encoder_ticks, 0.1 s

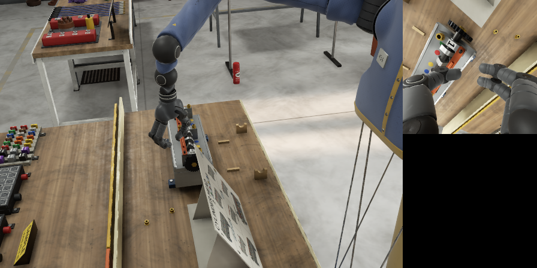R joints 104 40 -118 99 -70 6 115, 791 -284 208, 0 -1 -100, 85 53 0, 32, tips 0 -28 159, 15 27 160, -15 26 160. Torso joints 841. Base. Camera 873 1090 1081, -12 -84 -52, -98 17 -5
3227,2507,702,3171,1255,2122,3359,32,0,-28,159,15,27,160,-15,26,160,841,0,0,2048

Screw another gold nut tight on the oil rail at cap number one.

3235,2474,685,3164,1276,2133,3133,32,0,-28,158,15,27,160,-15,27,160,840,0,0,2048
